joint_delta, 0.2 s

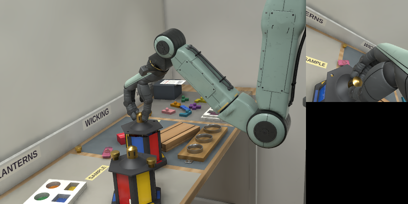R joints -29 -1 136 -12 -98 13, 464 186 168, 2 0 -100, 98 18 2, 18, tips 20 37 148, 31 74 149, 8 76 150, -14 51 68. Torso joints 694. Base. Camera -517 787 562, 80 -53 -29, -57 -82 -8

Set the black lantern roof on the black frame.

R501495495501511502485t502524492i498490496m499487494r500500500 B500500500
